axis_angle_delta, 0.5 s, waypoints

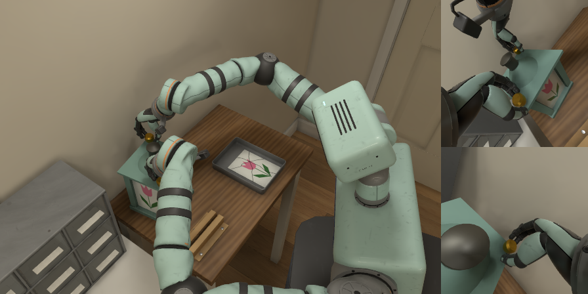R 661 -178 200, 0 -1 -100, 97 -26 0, 33, tips 13 16 104, 21 62 105, 5 61 106. L 575 -32 199, 0 0 -100, -86 52 0, 33, tips 13 -17 104, 20 -61 105, 6 -63 106. Base. Camera 282 552 990, 16 -67 -72, -97 -23 0

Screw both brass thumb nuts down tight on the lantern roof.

right position: 0.0 -0.2 0.0; rotation: 0.00 0.01 1.00 61.8; gripper: 3.4; thumb: 0.0 0.0 0.0; index: -0.1 0.0 0.0; middle: 0.0 0.1 0.0
left position: 0.0 -0.2 0.1; rotation: 0.00 0.00 1.00 61.7; gripper: 3.4; thumb: 0.0 0.1 0.0; index: 0.0 -0.1 0.0; middle: 0.0 -0.1 0.0
base: 0.0 0.0 0.0
